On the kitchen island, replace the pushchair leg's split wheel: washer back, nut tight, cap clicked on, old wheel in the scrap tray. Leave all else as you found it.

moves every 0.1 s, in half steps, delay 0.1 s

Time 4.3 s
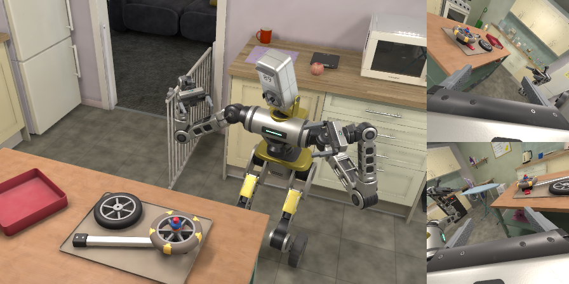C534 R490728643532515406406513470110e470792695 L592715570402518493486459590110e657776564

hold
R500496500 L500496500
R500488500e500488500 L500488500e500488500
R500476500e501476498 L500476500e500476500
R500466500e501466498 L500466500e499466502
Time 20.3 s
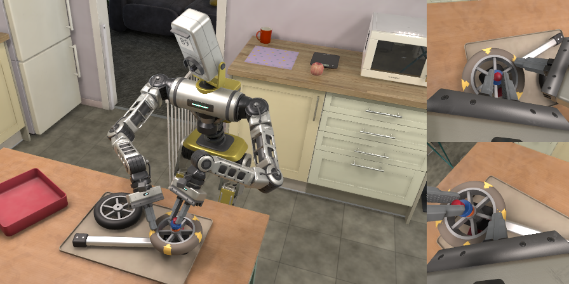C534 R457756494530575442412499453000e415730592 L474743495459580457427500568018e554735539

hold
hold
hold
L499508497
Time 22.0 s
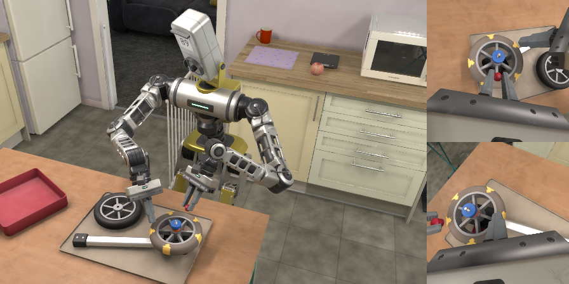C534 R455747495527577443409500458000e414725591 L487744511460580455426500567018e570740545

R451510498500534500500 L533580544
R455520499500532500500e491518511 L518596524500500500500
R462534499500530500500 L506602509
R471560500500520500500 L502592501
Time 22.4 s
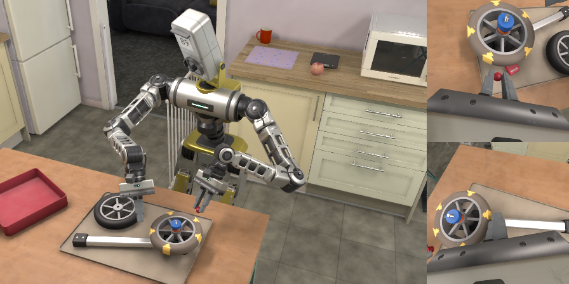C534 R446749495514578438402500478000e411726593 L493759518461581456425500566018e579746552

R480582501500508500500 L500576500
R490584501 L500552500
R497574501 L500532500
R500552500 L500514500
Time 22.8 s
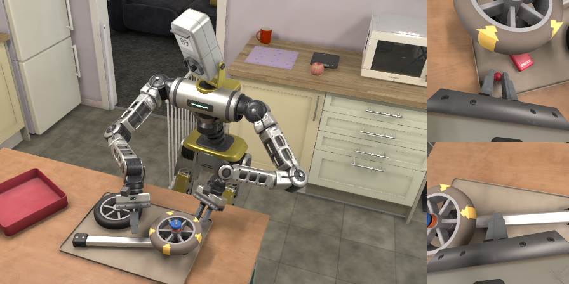C534 R441766495508578438401500488000e411735597 L493776519460580455425500566018e582751558

R500534500
R500526500
hold
hold
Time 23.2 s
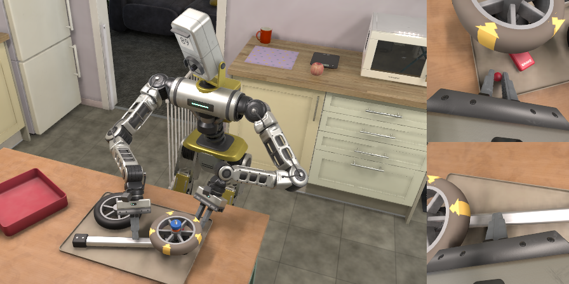C534 R441769495508576436401500487000e411737597 L493776519460580454425500566018e583751558

L499502497500500500500
hold
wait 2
L499502497501500498519
hold
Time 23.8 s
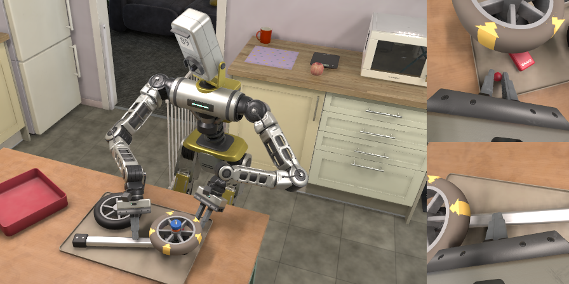C534 R441769495508576436401500487000e411737597 L493776519460579454425500566018e583751558

L498502496
hold
L499498497502500501500
L501490498503500499500
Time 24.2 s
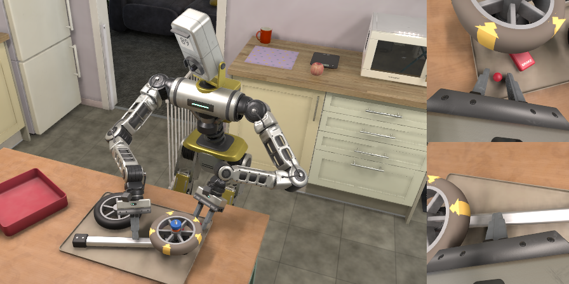C534 R441769495508576436401500487000e411737597 L493776519460580455425501566037e582751558

L500472500
L498440499
L496414495
L489406483
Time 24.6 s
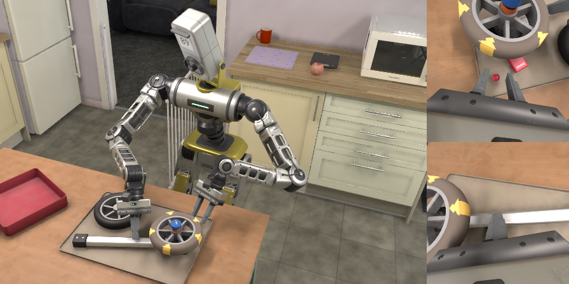C534 R441769495508576436401500487000e411737597 L493763519461580455425500566037e580747554

L482412476501504498511
L478432471504510493500
L478458471507518486500
L481478475509524482500
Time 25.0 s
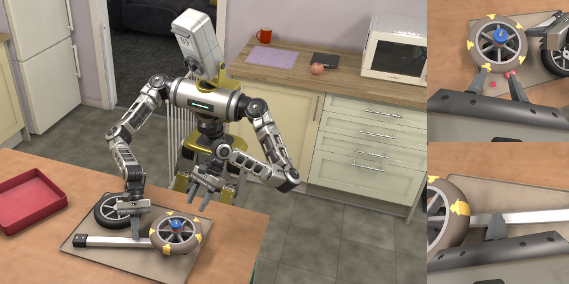C534 R441769495508576436401500487000e411737597 L489748514461582459429502570048e572742547

L484488480508528481500
L487492484508528481500
L485496483508528481500
L484498480508528481500e470462480
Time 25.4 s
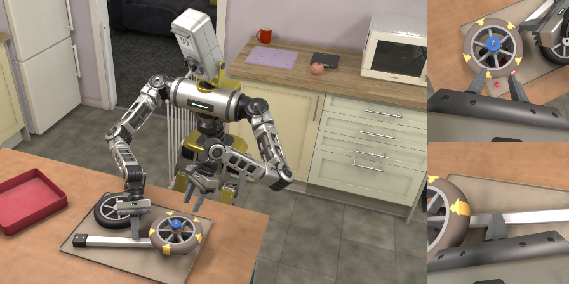C534 R441769495508576436401500487000e411737597 L486745511467590472445506584048e564735541

L486498478509528479500e473452479
L484498477511528481500e469452482
L482502476509528479500e467454485
L483504474508528481500e458458487
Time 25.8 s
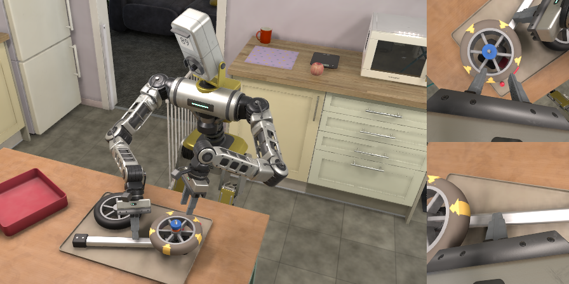C534 R441769495508576436401500487000e411737597 L482744506476596484466507594048e557726537

L483504472508528481500e456458490
L483506472509528479500e451460494
L481506471508528481500e440466496
L481506471508526481500e438470502
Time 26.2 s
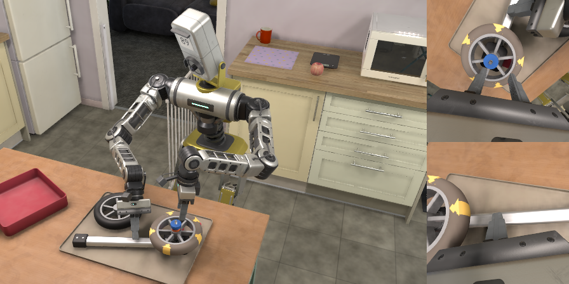C534 R441769495508576436401500487000e411737597 L478745500490599495491504599048e543715535

L483506474507524483500
L489506481506518487500
L494506487503512492500
L497504491
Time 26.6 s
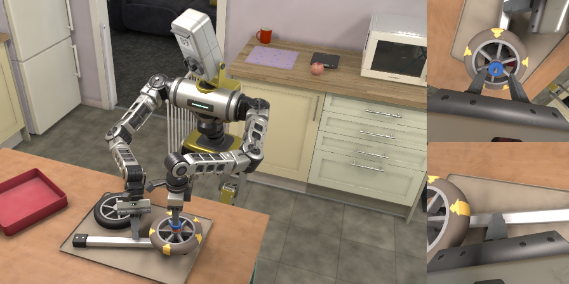C534 R441769495508576436401500487000e411737597 L476746497500600500505500600048e533710536

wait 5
L499502497
hold
hold
hold
hold
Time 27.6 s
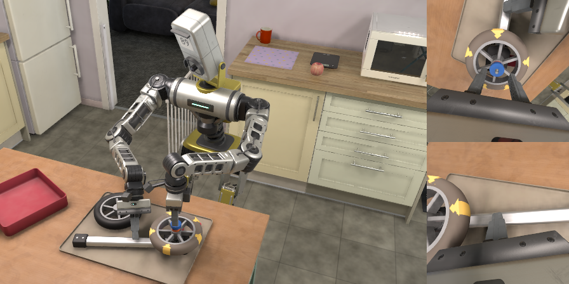C534 R441769495508576436401500487000e411737597 L475745496500600500505500600048e533710536

L498500496
L498498496
hold
hold
L499512494
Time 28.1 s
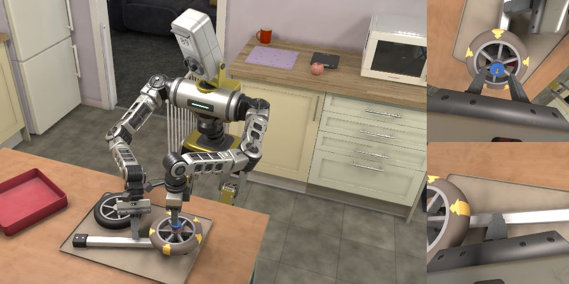C534 R441769495508576436401500487000e411737597 L475745496500600500505500600048e532710536

L498522492
L498534492
L499540494
L499534497
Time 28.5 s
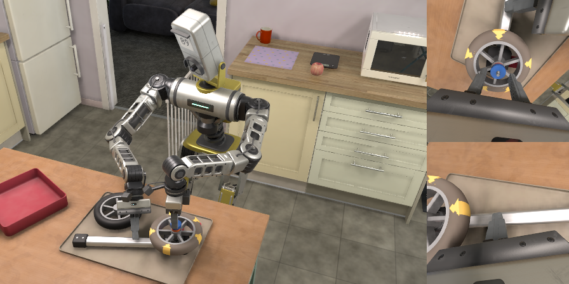C534 R441769495508576436401500487000e411737597 L475750496500600500505500600048e533712536

L499522497501504498500
L499512497500524500500
L499506497500550500500
L499502497500574500500
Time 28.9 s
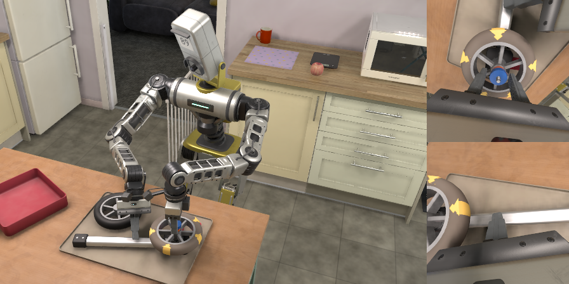C534 R441769495508576436401500487000e411737597 L475754496500600499518501598048e533714536

L499502497500590500500
L499502497503598499500
L499502497503600499500
L498504496500600500500
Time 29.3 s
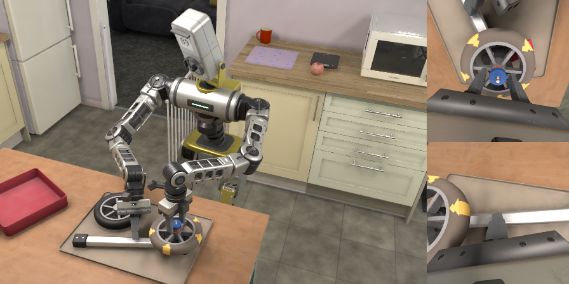C534 R441769495508576436401500487000e411737597 L475753496500600500576500565048e533712536

L499504497500600500500
L499502497500600500500
L501502496500600500500
L499502497500600500500
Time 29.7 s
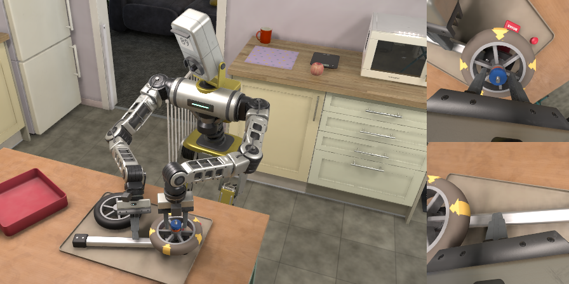C534 R441769495508576436401500487000e411737597 L475754496500600500600500495048e534711535

L499502497501594498500
L499504497501570498500
L498504496500542500500
L499502497500520500500
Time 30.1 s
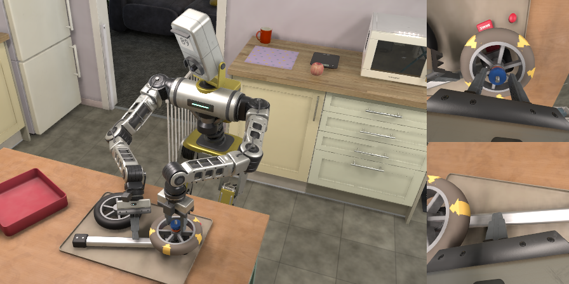C534 R441769495508576436401500487000e411737597 L475754496500600500582500443048e534710535

L499502497
hold
hold
L499502497502500501460
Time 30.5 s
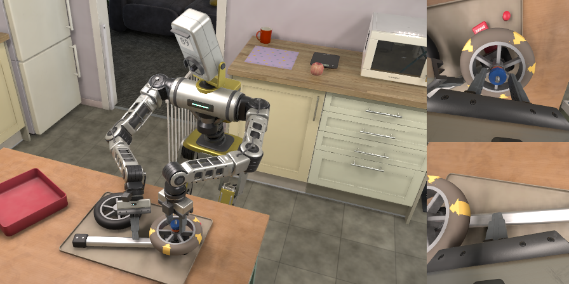C534 R441769495508576436401500487000e411737597 L475754496500600499576499435048e534710535

L499502497502500501460
L499504497500500500464
hold
hold
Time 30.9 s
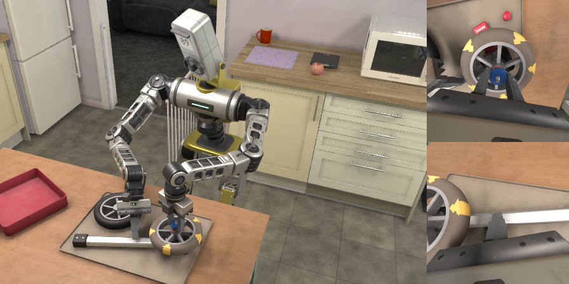C534 R441769495508576436401500487000e411737597 L475753496500600500576500435033e534710535

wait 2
L499504497500472500500
L499504497500442500500
L499504497500418500500
L499504497500402500500e497510501
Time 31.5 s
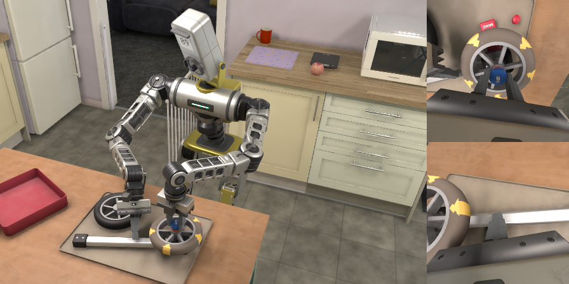C534 R441769495508576436401500487000e411737597 L475753496500600500591500459033e534710535

L499504497500394500500
L499504497500392500500
L499504497500392500500
L499504497502394501500
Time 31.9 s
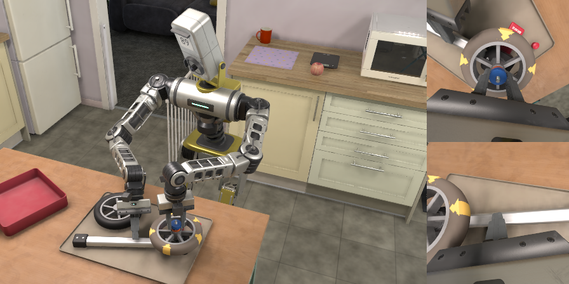C534 R441769495508576436401500487000e411737597 L475753496500600499589500546033e534712536

L499504497502394501500
L498504496500392500500
L498504496500392500500
L498504496500392500500e496512502
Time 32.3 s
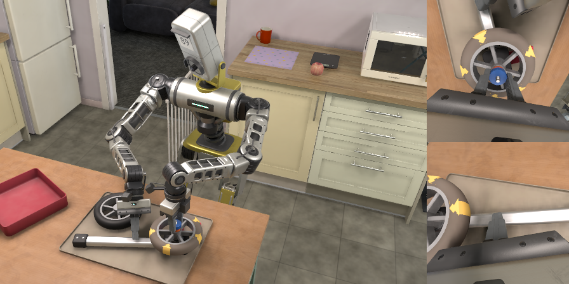C534 R441769495508576436401500487000e411737597 L475753496500600500538500593033e533712536

L498504496500392500500
L498504496500392500500
L498504496500394500500
L498504496500394500500
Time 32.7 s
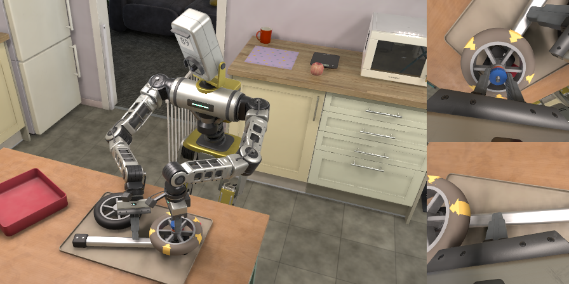C534 R441769495508576436401500487000e411737597 L475753496500600500450500587033e532714536

L498504496500392500500
L498504496500392500500
L499504494500392500500
L499504494500392500500
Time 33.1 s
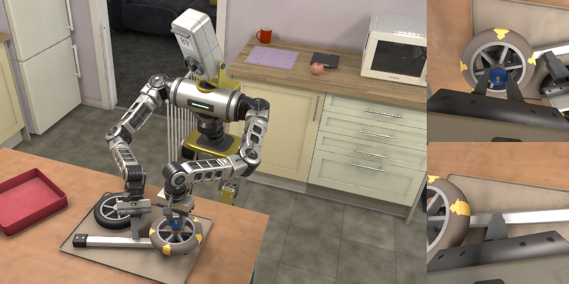C534 R441769495508576436401500487000e411737597 L475753496500600500403500524033e532716536

L499504494500392500500e495514504
L499504494500392500500
L499504494500392500500
L499504494500392500500
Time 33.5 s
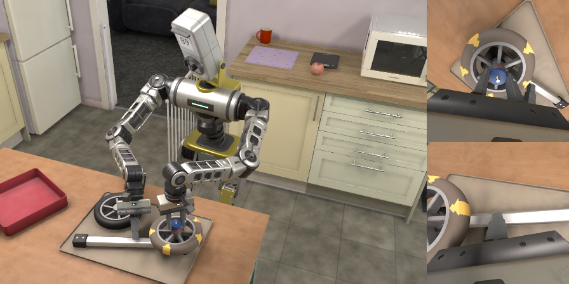C534 R441769495508576436401500487000e411737597 L475753496500600500411500455033e531717537

L499504494500394500500e500500500
L501504496500394500500
L501504496500392500500
L501504496500396500500
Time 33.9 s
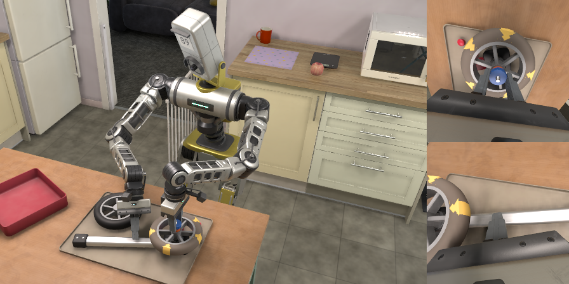C534 R441769495508576436401500487000e411736597 L475753496500600500471500404033e531718537

L501504496500424500500
L501504496500454500510
L501504496500478500500
hold
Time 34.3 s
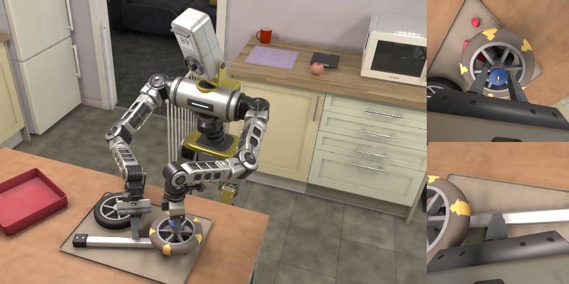C534 R441769495508576436401500487000e411736597 L475753496500600500520500402043e530719537

hold
L497502498500506500500
L498502499500528500500
L499502497500554500500
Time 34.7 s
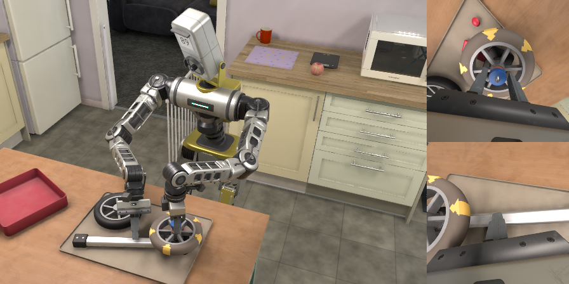C534 R441769495508576436401500487000e411736597 L475753496500600500517500401043e530719537

L501502496501580498500
L498502496501598498500
L497502498500606500500
L499502497500608500500
